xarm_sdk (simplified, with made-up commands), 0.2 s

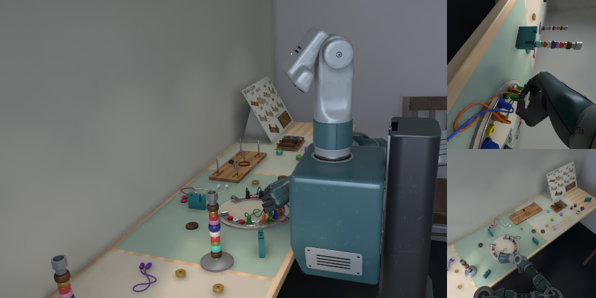R 308 -419 49, 70 -27 -66, 36 93 -1, 0, tips 17 39 107, 19 50 108, 7 45 63, -10 43 56, -22 41 51. Base. Camera -61 842 699, 35 -88 -32, -93 -35 -6
arm.set_servo_cartesian([307.8, -419.0, 49.0, -179.1, 49.0, 159.9])
arm.set_gripper_position(0)
arm.move_thumb(17.1, 38.7, 107.2)
arm.move_index(19.2, 50.4, 108.4)
arm.move_middle(6.8, 45.1, 63.2)
arm.move_ring(-10.0, 42.8, 56.3)
arm.move_little(-22.2, 41.5, 51.3)
base.move(0.0, 0.0, 0.0)

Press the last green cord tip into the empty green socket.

arm.set_servo_cartesian([305.7, -419.8, 43.0, -179.2, 48.8, 159.8])
arm.move_thumb(19.1, 53.7, 97.2)
arm.move_index(22.2, 36.4, 97.4)
arm.move_middle(6.7, 45.2, 63.2)
arm.move_ring(-10.0, 43.0, 56.0)
arm.move_little(-21.9, 41.5, 51.4)
base.move(-0.1, 0.0, 0.0)
